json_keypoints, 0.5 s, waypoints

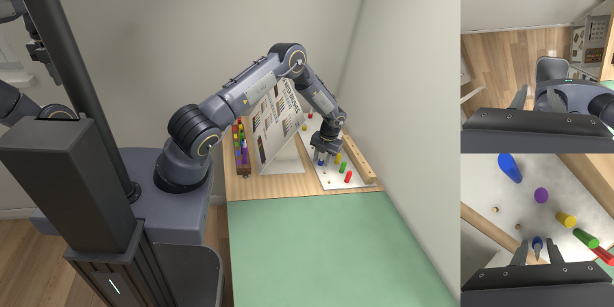R 345 -644 32, 0 0 -100, -58 -82 0, 38. L 236 234 422, 0 0 -100, 0 -100 0, 40. Base. Camera -495 -352 806, 74 8 -67, 9 -100 -2
{"right": {"points": [344.6, -643.5, 151.8, 361.2, -620.0, 31.8, 327.8, -667.1, 31.8]}, "left": {"points": [236.3, 234.6, 542.5, 235.9, 204.0, 422.6, 235.9, 264.5, 422.4]}, "base": [0.0, 0.0, 0.000]}

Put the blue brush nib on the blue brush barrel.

{"right": {"points": [344.6, -642.9, 147.7, 354.9, -629.1, 27.6, 334.8, -657.5, 27.7]}, "left": {"points": [236.2, 234.9, 542.4, 235.7, 204.3, 422.6, 235.7, 264.7, 422.3]}, "base": [0.1, 0.0, 0.000]}
